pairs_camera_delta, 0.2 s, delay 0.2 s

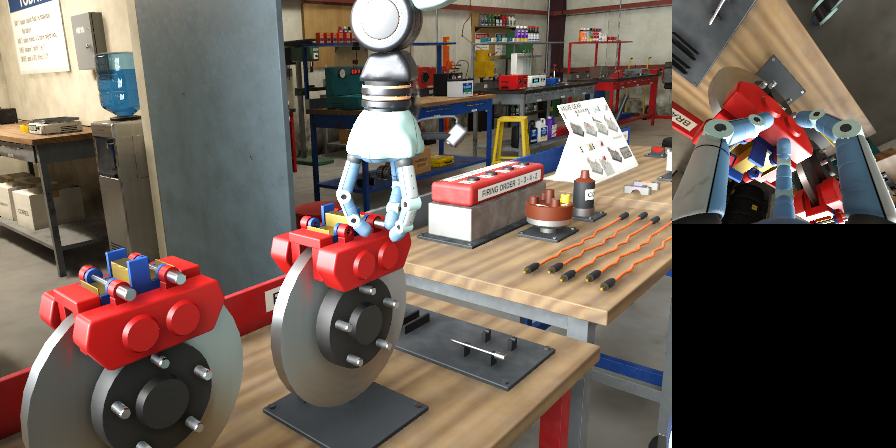R 62 2 751, 1 95 30, -46 27 -84, 31, tips 0 -23 146, 21 12 146, -21 12 146. Base. Camera 1226, -5 -96 -26

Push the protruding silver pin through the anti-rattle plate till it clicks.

position x=+47 y=-9 z=-2 rotation rx=-2.6 ry=+1.9 rz=-1.8 grip=+25 thumb thumb_x=+0 thumb_y=-16 thumb_z=+1 index index_x=+8 index_y=+5 index_z=+0 middle middle_x=-9 middle_y=+5 middle_z=+0 | base forward=+0 left=+0 turn_left=+0.0
